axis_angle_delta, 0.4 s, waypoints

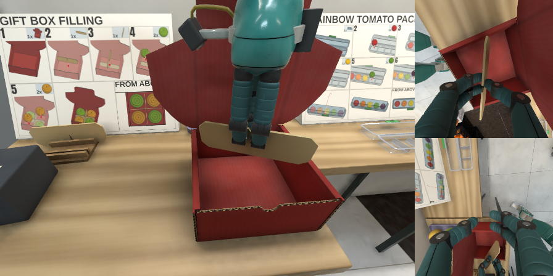R 496 -187 254, 9 5 -99, -90 -42 -10, 20, tips 0 -19 146, 12 18 147, -12 18 147. L 383 38 141, 3 -5 -100, 100 1 2, 0, tips 0 8 145, 12 -7 146, -12 -7 145. Base. Head 20 37. Camera 189 30 274, 75 27 -61, 34 -94 0

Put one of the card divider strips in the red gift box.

right position: 0.0 0.0 0.0; gripper: 2.0; thumb: 0.0 -0.1 0.0; index: 0.0 0.0 0.0; middle: 0.0 0.0 0.0
left position: 1.3 -0.4 -0.3; rotation: 0.06 0.17 0.98 17.2; thumb: 0.0 -1.2 -0.6; index: 0.0 0.8 -0.4; middle: 0.0 0.6 -0.3
head: 0.0 -0.1
